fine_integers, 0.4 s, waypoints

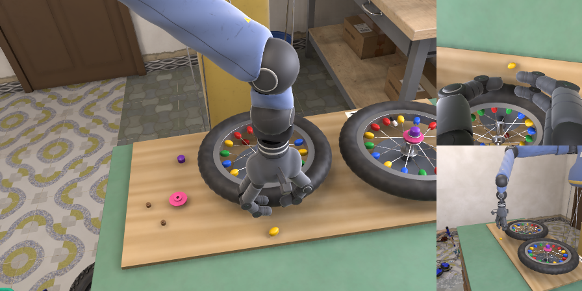R 839 -144 100, 0 1 -100, -7 -100 -1, 22, tips 0 -23 159, 15 21 161, -15 21 160. Camera 1359 -313 789, -74 9 -67, 22 97 -11
83922,-14432,10036,-31327,1174,71,2177,0,-2311,15865,1517,2106,16052,-1517,2127,16043

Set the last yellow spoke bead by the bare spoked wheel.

85868,-15144,4720,-31401,765,12,2140,0,-2302,15867,1517,2116,16044,-1517,2138,16035
